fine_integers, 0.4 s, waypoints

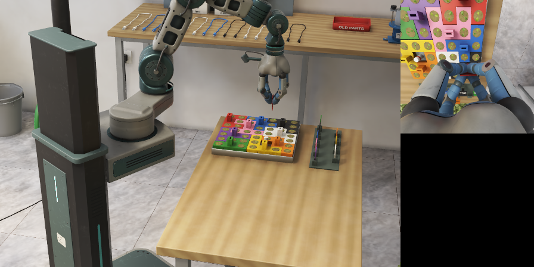R 512 -178 925, 1 -1 -100, 98 -19 1, 4, tips 0 -10 157, 11 0 157, 0 12 156, -13 0 156. Base. Camera -1010 -1463 1740, 61 66 -43, 73 -68 1
51150,-17831,92492,24103,19984,72,368,0,-1041,15680,1090,0,15654,0,1227,15596,-1251,0,15635,0,0,0

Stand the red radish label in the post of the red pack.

45235,-10094,91683,24001,20224,16,0,0,106,15014,-500,0,14683,0,-168,14797,390,0,14663,114,0,-4
